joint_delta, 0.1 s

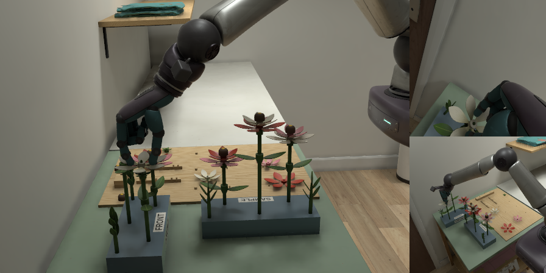R joints -22 49 9 67 -38 33 54, 693 293 218, 1 7 -100, 100 0 1, 14, tips 15 26 126, 15 66 127, 7 44 69, -10 40 61, -22 40 55. Torso joints 711. Base. Camera 572 1075 532, 0 -94 -33, -100 1 -4

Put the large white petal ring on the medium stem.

R498505496502498492505486t501510498i501490498m500500500r500500500l501500500
